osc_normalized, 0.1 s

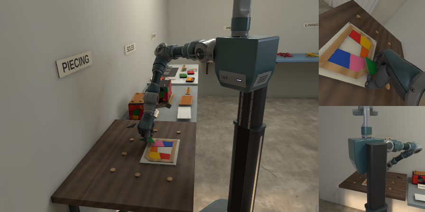R 345 -297 850, 0 0 -100, 80 60 0, 28, tips 17 18 107, 16 79 108, 7 44 66, -10 41 60, -21 41 54. Base. Camera 885 589 1446, -53 -77 -36, -81 58 -4

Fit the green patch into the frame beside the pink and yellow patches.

[-0.028, 0.068, 0.001, 0.001, 0.002, -0.083, 0.72, 0.000, 0.000, 0.000, 0.000, 0.000, 0.000, 0.000, 0.000, 0.000, 0.000, 0.000, 0.000, 0.000, 0.000, 0.000, 0.000, 0.000, 0.000]
